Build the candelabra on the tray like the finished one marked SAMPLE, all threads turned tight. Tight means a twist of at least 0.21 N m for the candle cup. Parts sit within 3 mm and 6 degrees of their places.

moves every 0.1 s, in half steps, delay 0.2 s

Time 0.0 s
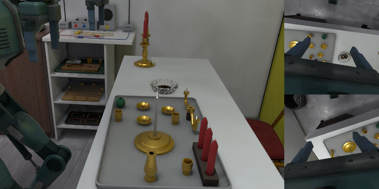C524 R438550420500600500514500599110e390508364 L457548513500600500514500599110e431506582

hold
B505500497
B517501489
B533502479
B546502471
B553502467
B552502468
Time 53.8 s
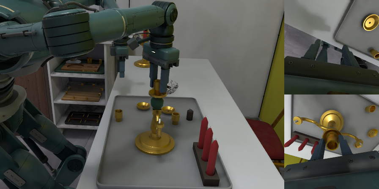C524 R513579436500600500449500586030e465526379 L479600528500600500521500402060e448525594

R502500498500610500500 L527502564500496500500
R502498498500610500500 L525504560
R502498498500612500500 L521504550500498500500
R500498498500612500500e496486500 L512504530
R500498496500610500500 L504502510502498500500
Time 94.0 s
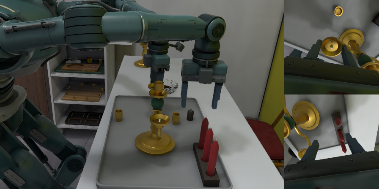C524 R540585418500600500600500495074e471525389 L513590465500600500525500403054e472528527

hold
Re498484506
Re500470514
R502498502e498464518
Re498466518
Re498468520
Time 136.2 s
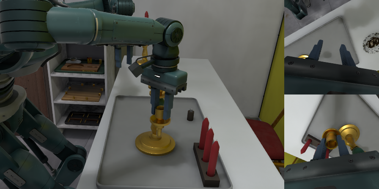C524 R513586407499600500426500567029e451520366 L483583505500600500566500575048e463532577

hold
R502498500500502500519
hold
hold
L500502500
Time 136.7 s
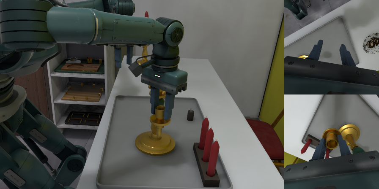C524 R513586407500600500427500568038e451520367 L483583505500600500566500575048e463532577

hold
hold
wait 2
R500484500500498500500
R500456500500496500500
R510442496500486500500
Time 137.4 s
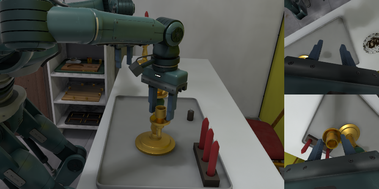C524 R513586407499600500427500568048e451520367 L483583505500600500566500575048e463532577

R526448488500474500500
R546470483500466500500
R560498479500464500500
R564518477500462500500
R564528475500462498500
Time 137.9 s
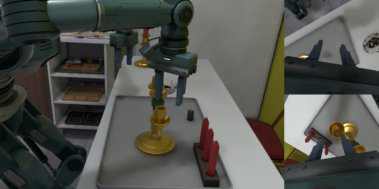C524 R521574404499600500414500551048e455518371 L483583505500600500566500575048e463532577

R562532477500464498500
R562536477500464498500
R560538479500462498500
R556540481500462500500
R546538485500462500500
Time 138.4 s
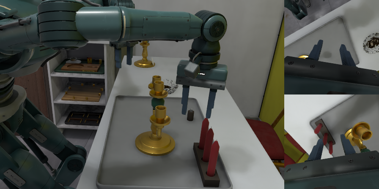C524 R538582397500600500402500519048e466525381 L483583505500600500566500575048e463532577

R534538486500462498500
R520530490500472498500
R510514496498486498500
hold
hold
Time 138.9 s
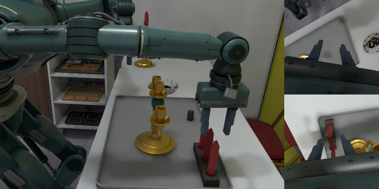C524 R547592394499600500401499488048e473531389 L483583505500600500566500575048e463532577

hold
R500522498500500500492
R502544498
R504556498
R504556498
